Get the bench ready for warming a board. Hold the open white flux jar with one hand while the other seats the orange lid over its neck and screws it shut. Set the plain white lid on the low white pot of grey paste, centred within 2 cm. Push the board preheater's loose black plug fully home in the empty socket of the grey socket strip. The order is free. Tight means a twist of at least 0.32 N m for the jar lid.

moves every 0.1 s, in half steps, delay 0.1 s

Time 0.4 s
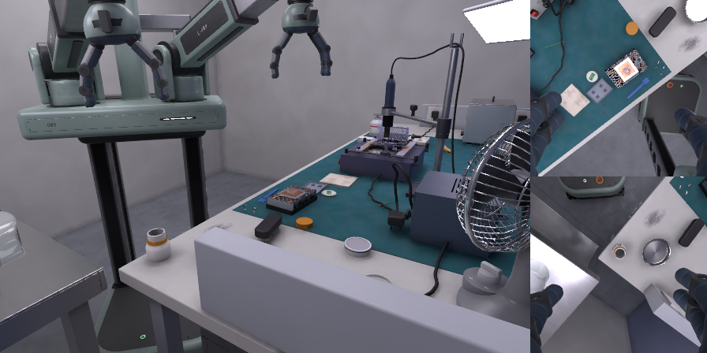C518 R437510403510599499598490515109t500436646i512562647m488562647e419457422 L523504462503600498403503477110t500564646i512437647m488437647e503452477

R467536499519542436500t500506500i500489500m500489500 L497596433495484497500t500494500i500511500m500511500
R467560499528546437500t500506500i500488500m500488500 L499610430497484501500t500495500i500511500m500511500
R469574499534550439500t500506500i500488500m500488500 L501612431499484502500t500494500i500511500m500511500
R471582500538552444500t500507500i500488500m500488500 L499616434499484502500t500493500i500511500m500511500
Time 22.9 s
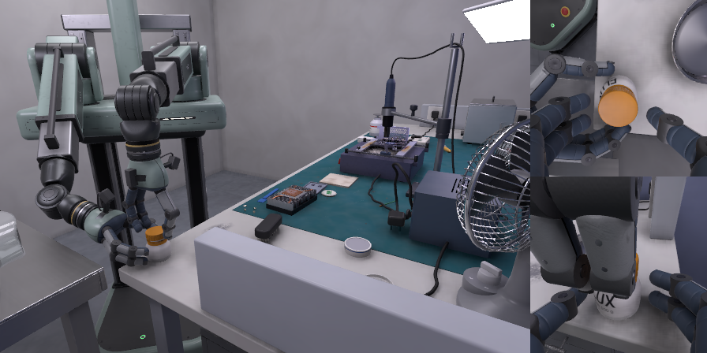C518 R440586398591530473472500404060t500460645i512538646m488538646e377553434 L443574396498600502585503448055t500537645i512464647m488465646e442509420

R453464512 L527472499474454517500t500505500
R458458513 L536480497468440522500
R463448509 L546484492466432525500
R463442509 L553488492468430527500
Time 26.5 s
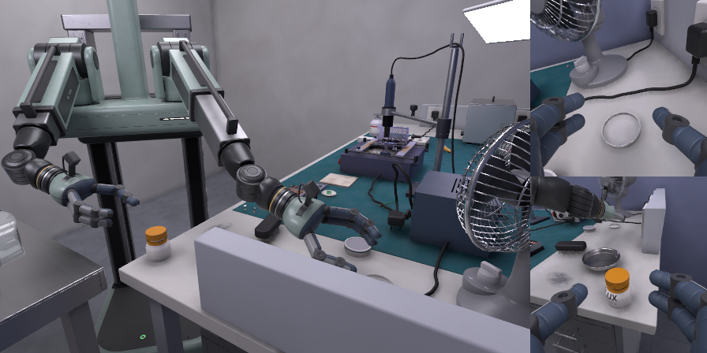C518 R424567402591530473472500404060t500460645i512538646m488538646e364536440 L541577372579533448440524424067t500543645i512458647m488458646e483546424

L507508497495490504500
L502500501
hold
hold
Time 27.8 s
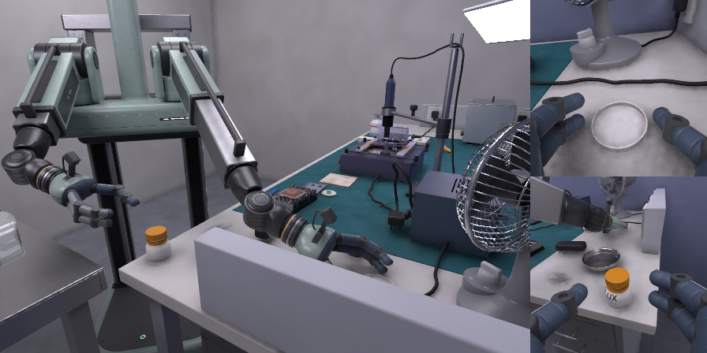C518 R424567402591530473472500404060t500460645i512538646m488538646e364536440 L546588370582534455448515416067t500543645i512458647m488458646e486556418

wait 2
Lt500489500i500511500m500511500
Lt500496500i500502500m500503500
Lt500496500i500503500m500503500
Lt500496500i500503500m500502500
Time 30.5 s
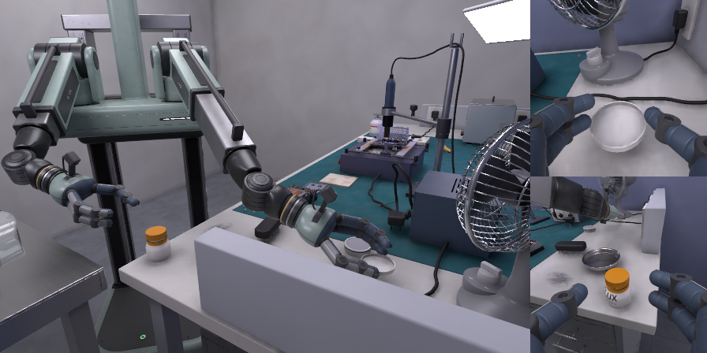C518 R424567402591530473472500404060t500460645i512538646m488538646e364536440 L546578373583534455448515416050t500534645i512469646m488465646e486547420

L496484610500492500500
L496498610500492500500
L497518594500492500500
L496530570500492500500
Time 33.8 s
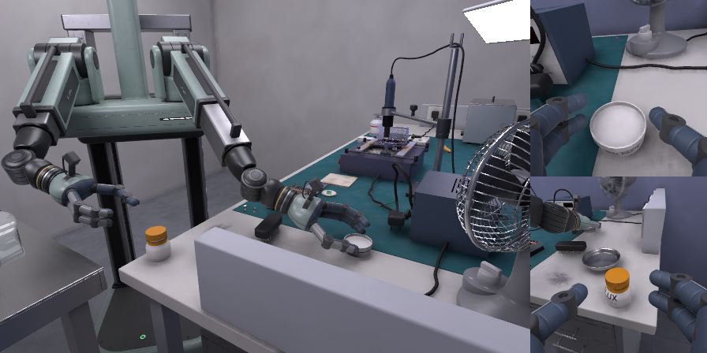C518 R424567402591530473472500404060t500460645i512538646m488538646e364536440 L546584399586534462455515412061t500539645i512462647m488461647e482551441

E580495
hold
hold
L498498501
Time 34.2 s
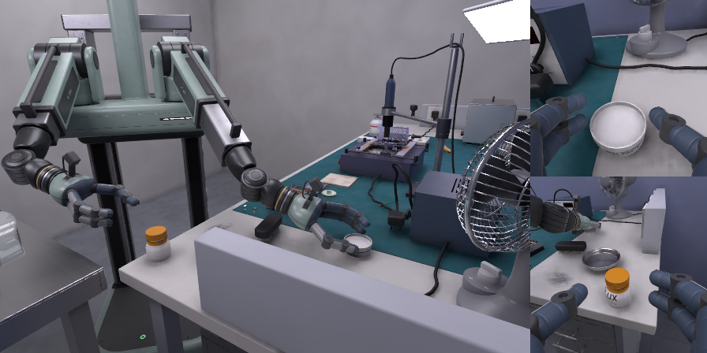C518 R424567402591530473472500404060t500460645i512538646m488538646e364536440 L546584399586534462455515412061t500539645i512462647m488461647e482551441

hold
hold
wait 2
L496492501
L494484502498502501500t500497500i500503500m500504500
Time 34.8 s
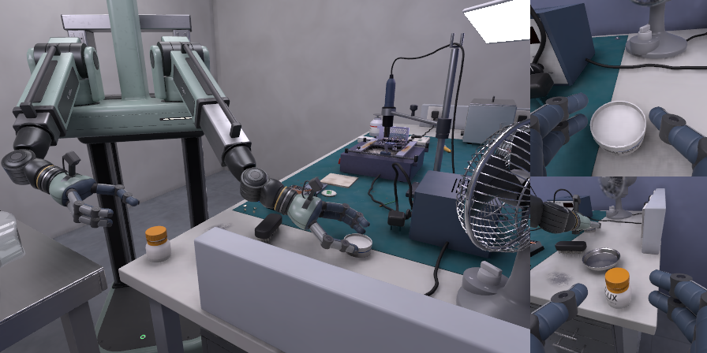C518 R424567402591530473472500404060t500460645i512538646m488538646e364536440 L545584400586534462455515412061t500539645i512462647m488461647e482551442

L493472509489510500500t500496500m500503500
L496466517479522502500t500497500m500503500
L503460531474530510500t500497500i500503500m500502500
L513458544476534522500t500499500i500501500
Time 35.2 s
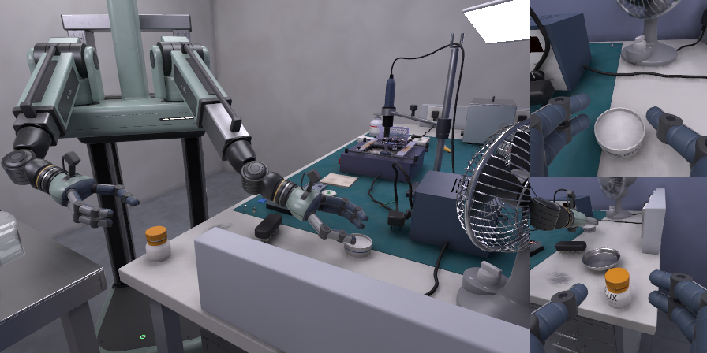C518 R424567402591530473472500404060t500460645i512538646m488538646e364536440 L545579401582531453448508415055t500536645i512464647m488464647e482548446

L525460559484532536500t500501500
L532464567494528547500t500501500
L542470572502524551500
L545474568507520551500
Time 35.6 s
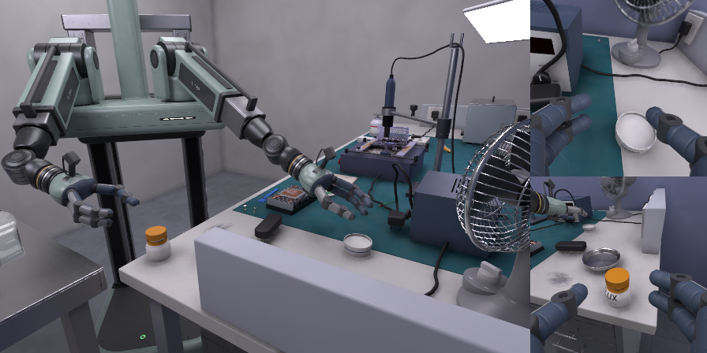C518 R424567402591530473472500404060t500460645i512538646m488538646e364536440 L548573411564543436434488426054t500536645i512465647m488465647e492538464

L546480559514512548500
L543488550526500546500
L538494539538488537500
L535498530544478526500
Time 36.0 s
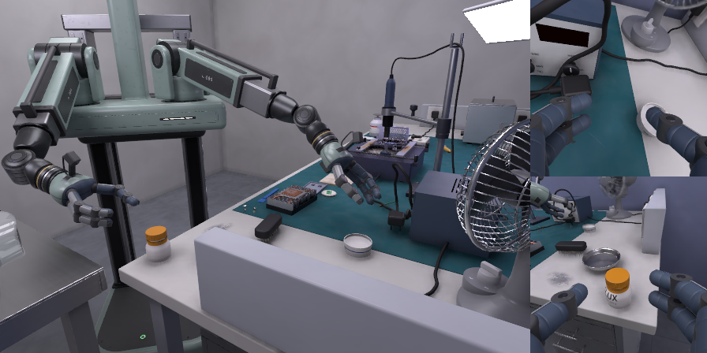C518 R424567402591530473472500404060t500460645i512538646m488538646e364536440 L556571421545565438435476428054t500536645i512465647m488465647e508525473

L532502522545470513500
L529504515545464504500
L524506508539462496500
L522506502533466492500
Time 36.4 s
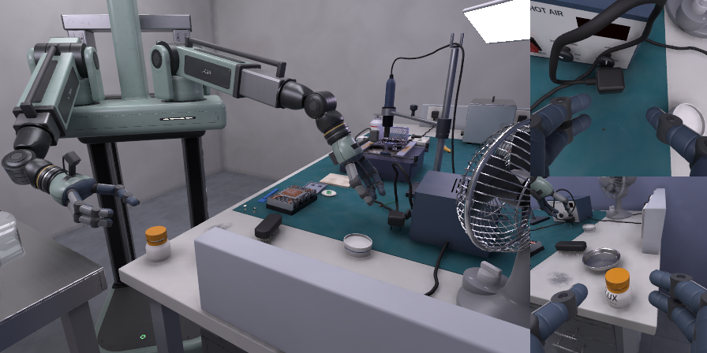C518 R424567402591530473472500404060t500460645i512538646m488538646e364536440 L562572425547581466451492413054t500536645i512465647m488465647e514517463

L515506501522476491500
hold
hold
L498498501
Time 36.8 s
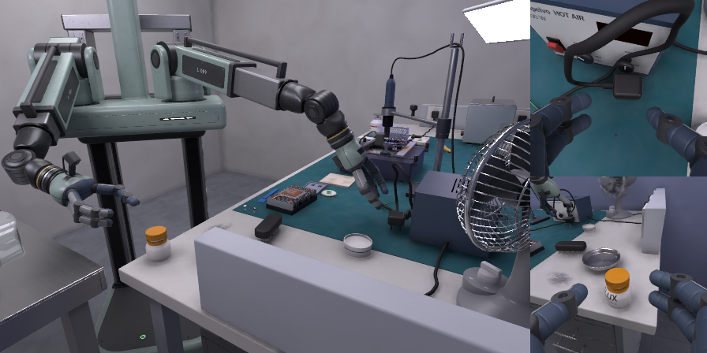C518 R424567402591530473472500404060t500460645i512538646m488538646e364536440 L564573426554583483463505407054t500536645i512465647m488465647e514517453

hold
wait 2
L509508490502500499500
L519516482504498499500
L526524473506496500500
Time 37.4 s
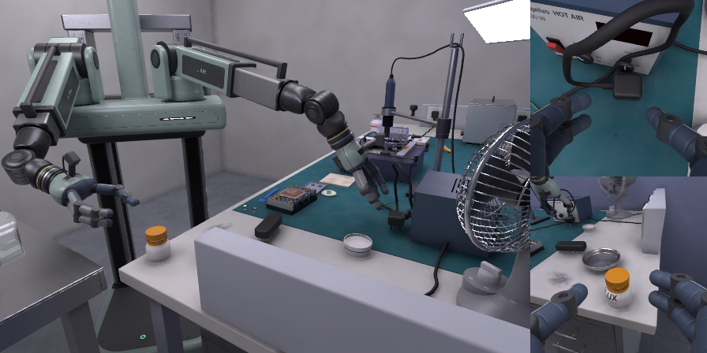C518 R424567402591530473472500404060t500460645i512538646m488538646e364536440 L565574425554583483463506407054t500536645i512465647m488465647e514517453

L528526472508496499500
L526526477
L521526483504498499500
L517522489
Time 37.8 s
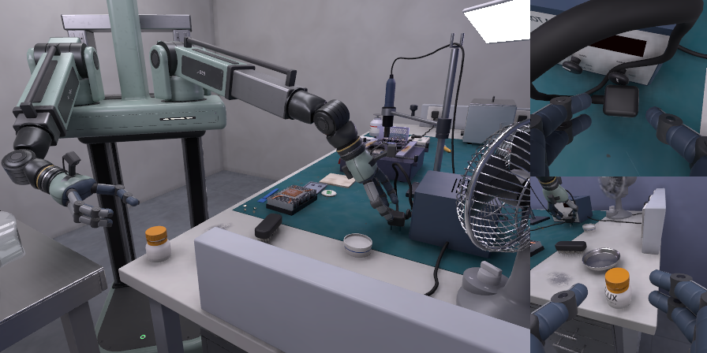C518 R424567402591530473472500404060t500460645i512538646m488538646e364536440 L570579421554583488465509407054t500536645i512465647m488465647e518521446

L516520492
L509514496
hold
hold
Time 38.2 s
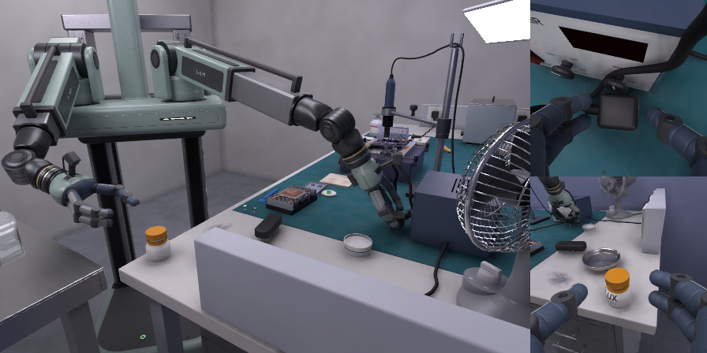C518 R424567402591530473472500404060t500460645i512538646m488538646e364536440 L572582420555583488465510407054t500536645i512465647m488465647e521525443

L500498500
hold
Lt500495500i500505500m500505500
hold
Lt500495500i500506500m500505500
Lt500495500i500506500m500505500
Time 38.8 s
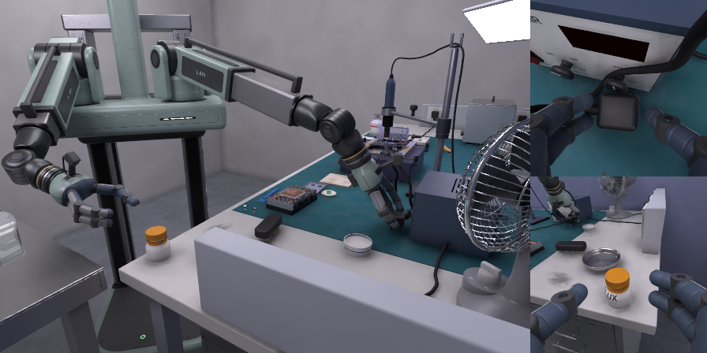C518 R424567402591530473472500404060t500460645i512538646m488538646e364536440 L572582420555583488465510407048t500533645i512468647m488468647e521525443

Lt500495500i500506500m500505500
Lt500495500i500506500m500505500
Lt500499500i500501500m500505500
Lt500499500i500502499m500501500
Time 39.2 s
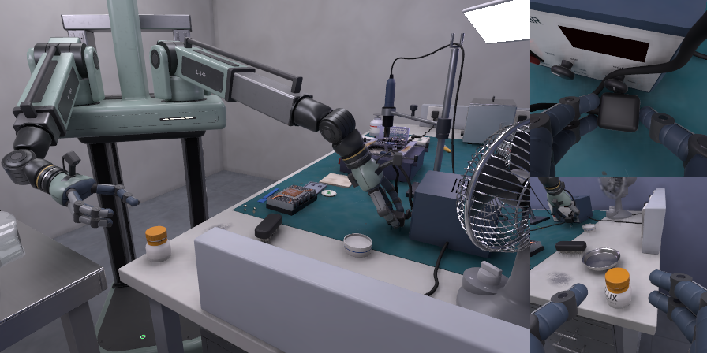C518 R424567402591530473472500404060t500460645i512538646m488538646e364536440 L572582420555583488465510407038t500528646i512473647m488473647e521525443

Lt500485495i500513496m500511497
Lt500471489i500523492m500521493
L498496501t500463482i500530488m500528489
L490490506
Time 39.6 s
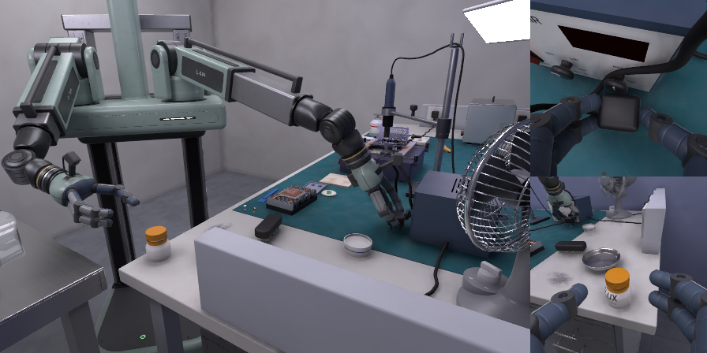C518 R424567402591530473472500404060t500460645i512538646m488538646e364536440 L572582420555583488465510407034t500526645i512475647m488475647e521525443

L480480514i500530488m500528488
L475464518
L476450520
L480434520
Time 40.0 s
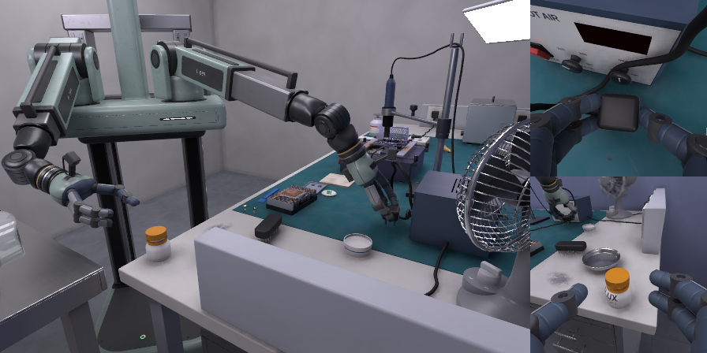C518 R424567402591530473472500404060t500460645i512538646m488538646e364536440 L569579422555583488465510407033t500526645i512475646m488475646e519523445

L483422522
L483416522
L479416523
L471420526
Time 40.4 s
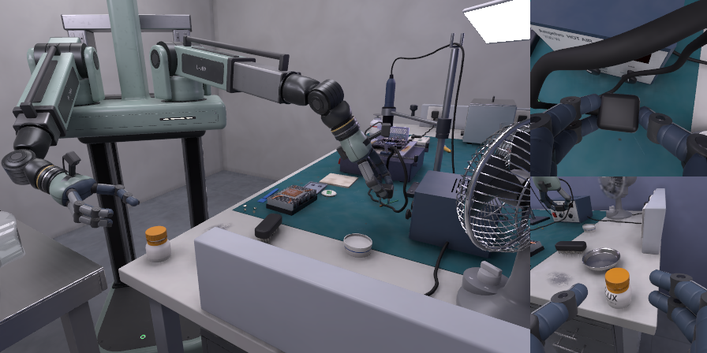C518 R424567402591530473472500404060t500460645i512538646m488538646e364536440 L566566426555583488465510407033t500526645i512475646m488475646e515512449

L464424529
L456428530503500501500
L449432530
L449440528
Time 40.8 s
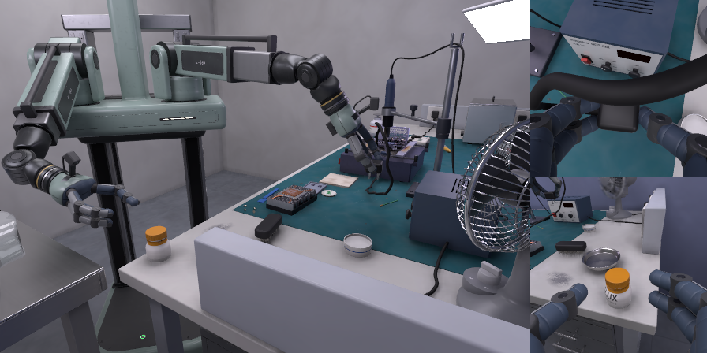C518 R424567402591530473472500404060t500460645i512538646m488538646e364536440 L560553431554583489465510407033t500526645i512475646m488475646e509501454

L454450526
L470466516
hold
L496494501
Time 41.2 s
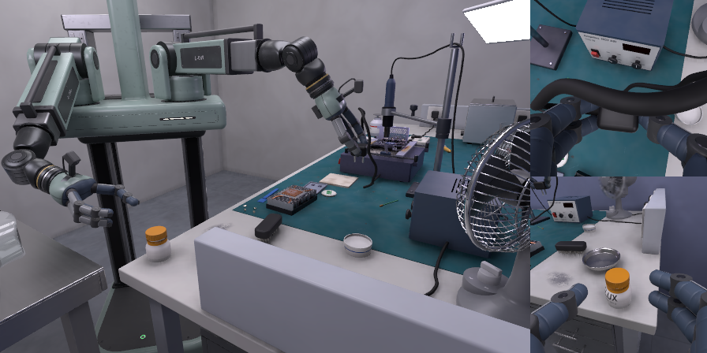C518 R424567402591530473472500404060t500460645i512538646m488538646e364536440 L553545435554583489465510407033t500526645i512475646m488475646e502494459

hold
hold
L498498501
L499492496507510497500
L496484489522526496500
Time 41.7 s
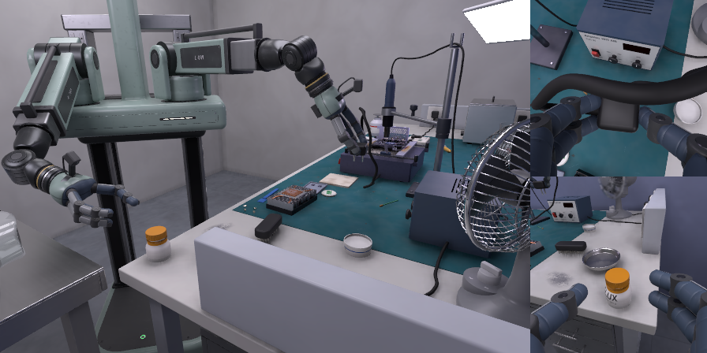C518 R424567402591530473472500404060t500460645i512538646m488538646e364536440 L553545435554583489465511407033t500526645i512475646m488475646e502494459

L495474481536546495500
L494468474549560494500
L493466471555568492500
L493464471557570491500
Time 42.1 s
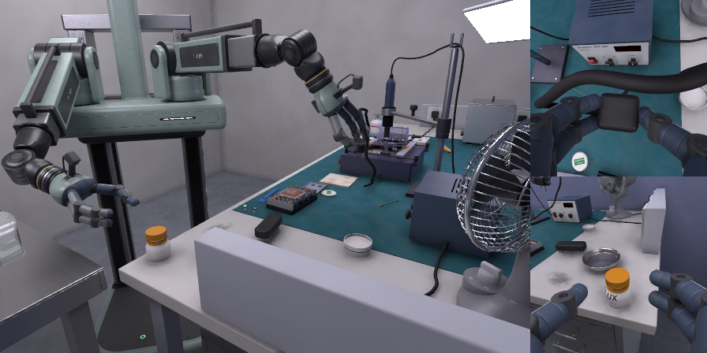C518 R424567402591530473472500404060t500460645i512538646m488538646e364536440 L552541432554583492446528421033t500526645i512475646m488475646e501491455

L490466469555570494500
L490468469555570494500
L490470469555572494500
L490470469557572493500
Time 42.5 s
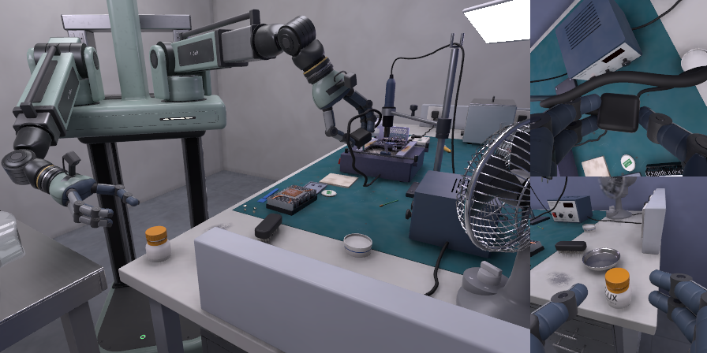C518 R424567402591530473472500404060t500460645i512538646m488538646e364536440 L551536427556583497422551463033t500526645i512475646m488475646e500487448

L490472469558572495500
L490474468558570495500
L488478468558570495500
L488480468558570495500
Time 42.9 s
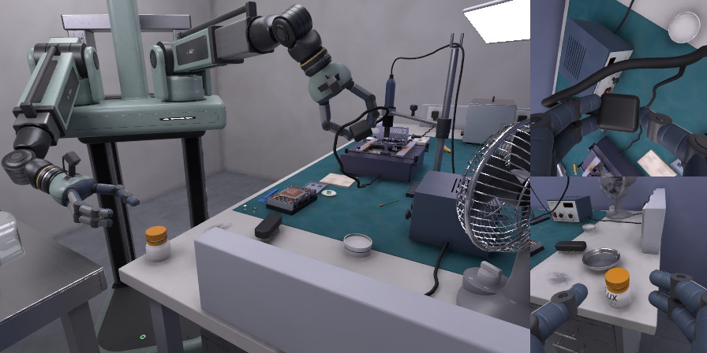C518 R424567402591530473472500404060t500460645i512538646m488538646e364536440 L549531422558581501420557518033t500526645i512475646m488475646e499484441

L486482469558570495500
L488484468558570495500
L486488469558570495500
L486490469558570495500
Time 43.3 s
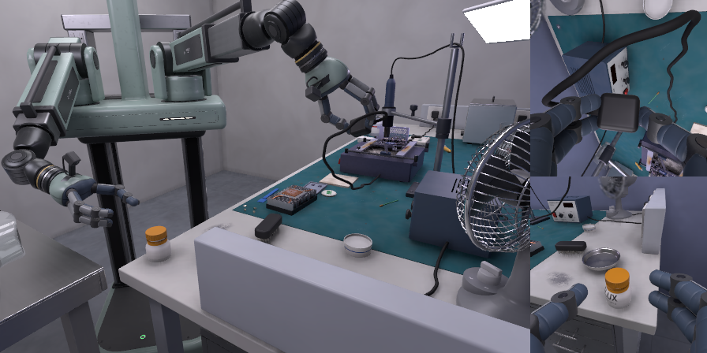C518 R424567402591530473472500404060t500460645i512538646m488538646e364536440 L547528416562579503440544567033t500526645i512475646m488475646e495482435

L486492469558570495500
L487492471558570495500
L487494473560570494500
L487494473560568494500
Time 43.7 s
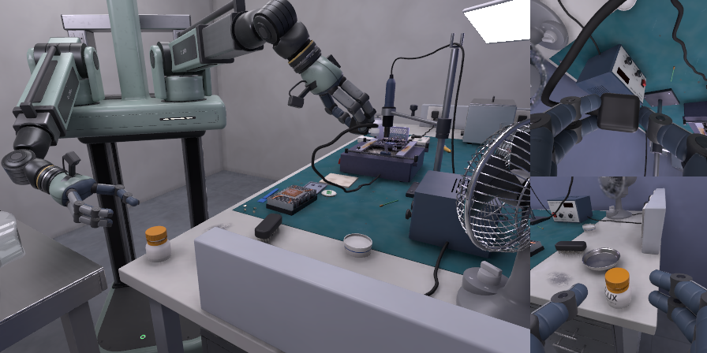C518 R424567402591530473472500404060t500460645i512538646m488538646e364536440 L545527411566575504477516596033t500526645i512475646m488475646e492483430

L487494471562568494500
L487494471562568494500
L485494472562566494500
L486494473562566494500
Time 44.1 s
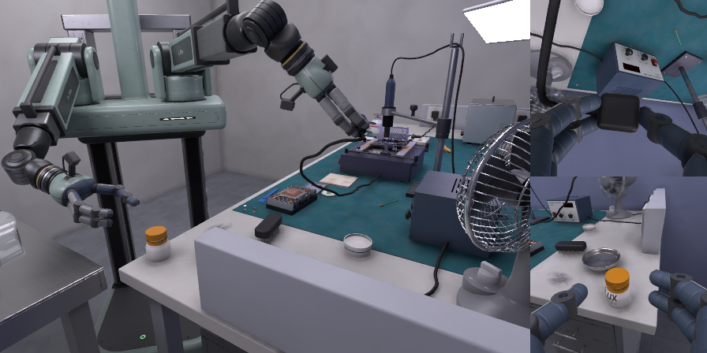C518 R424567402591530473472500404060t500460645i512538646m488538646e364536440 L543526406570571502518479596033t500526645i512475646m488475646e488484426

L483496472563566491500
L483496472563566491500
L482496470564564488500
L482496470564564488500
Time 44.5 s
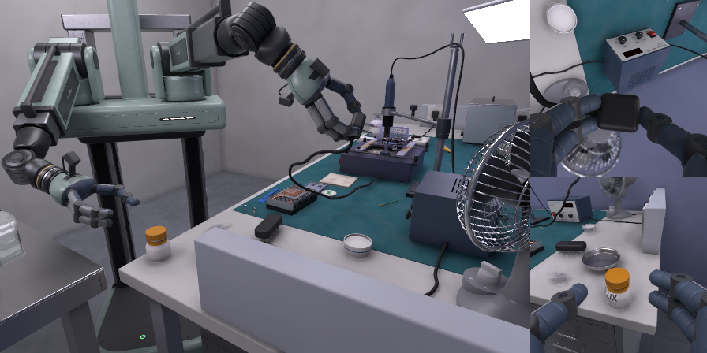C518 R424567402591530473472500404060t500460645i512538646m488538646e364536440 L541526401574567500550446568033t500526645i512475646m488475646e484486424

L479496467563564486500
L478496465563564485500
L482496470551552487500
L489498483531532492500
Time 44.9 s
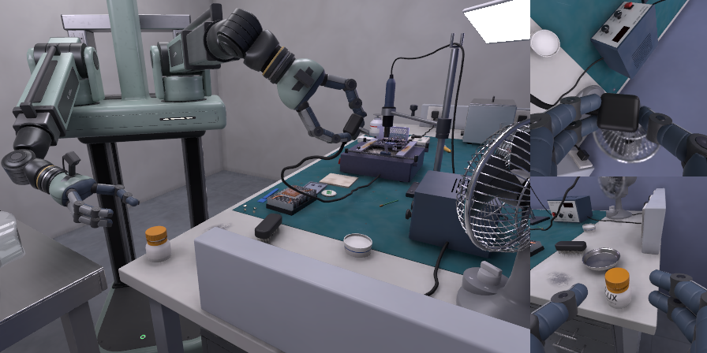C518 R424567402591530473472500404060t500460645i512538646m488538646e364536440 L537525395578562495562424520033t500526645i512475646m488475646e479488421

L495498493
hold
hold
hold
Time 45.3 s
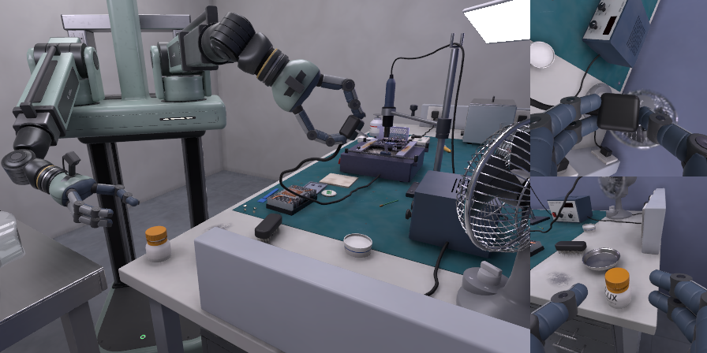C518 R424567402591530473472500404060t500460645i512538646m488538646e364536440 L536525393580560492560420500033t500526645i512475646m488475646e478489421

L489498483521522492500
L476500466539544483500
L465508447545564472500
L461520442535574467500
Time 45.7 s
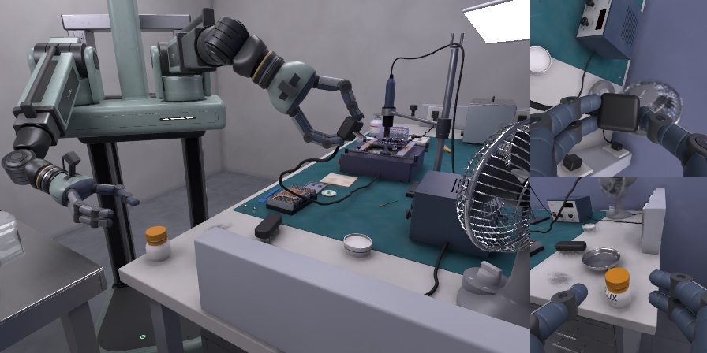C518 R424567402591530473472500404060t500460645i512538646m488538646e364536440 L534525389581557488554418480033t500526645i512475646m488475646e476490420

L460534440521580466500
L457548444509584467500
L457560448497586471500
L453570456489586476500
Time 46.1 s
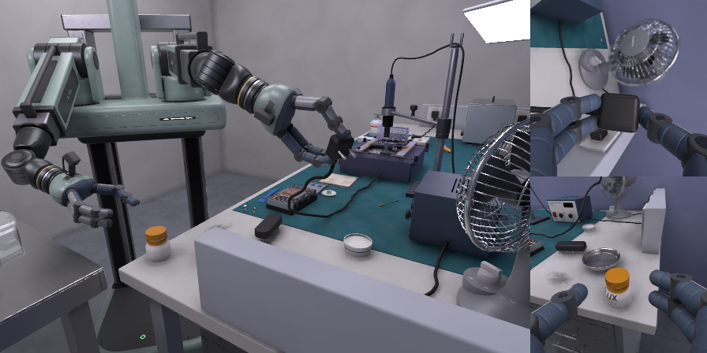C518 R424567402591530473472500404060t500460645i512538646m488538646e364536440 L527531378578543455519415451033t500526645i512475646m488475646e470501427

L451584467480584488500
L447598480474578499500
L449606490469572510500
L449610496466568517500
